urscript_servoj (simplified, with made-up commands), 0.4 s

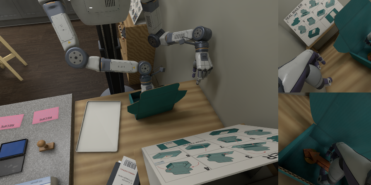R joints 46 -8 -90 69 9 -75 84, 475 175 16, 0 0 -100, 100 9 0, 26, tips 16 18 107, 16 74 108, 6 44 65, -10 43 58, -22 41 52. L joints 0 13 35 116 41 -82 -32, 469 411 167, 20 -4 -98, -96 18 -21, 30, tips 15 -16 124, 15 -78 125, 6 -43 75, -10 -41 66, -21 -39 59. Torso joints 886. Base. Camera 899 -7 747, -57 15 -81, 23 97 2
right: servoj([0.8000, -0.1406, -1.5771, 1.2125, 0.1593, -1.3015, 1.4728])
right: rq_move(185)
right: set_thumb([0.016, 0.018, 0.107])
right: set_index([0.016, 0.074, 0.108])
right: set_middle([0.006, 0.044, 0.065])
right: set_ring([-0.010, 0.043, 0.058])
right: set_little([-0.022, 0.041, 0.052])
left: servoj([0.0067, 0.2307, 0.6093, 2.0194, 0.7211, -1.4366, -0.5647])
left: rq_move(176)
left: set_thumb([0.015, -0.016, 0.124])
left: set_index([0.015, -0.078, 0.125])
left: set_middle([0.006, -0.043, 0.075])
left: set_ring([-0.010, -0.041, 0.066])
left: set_little([-0.021, -0.039, 0.059])
set_torso([0.886])
set_base([0.000, 0.000, 0.0000])

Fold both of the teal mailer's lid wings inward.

right: rq_move(187)
right: set_thumb([0.016, 0.018, 0.106])
right: set_index([0.016, 0.075, 0.108])
right: set_middle([0.006, 0.043, 0.073])
right: set_ring([-0.010, 0.042, 0.063])
right: set_little([-0.021, 0.040, 0.057])
left: set_ring([-0.010, -0.041, 0.065])
set_base([0.000, 0.000, 0.0002])
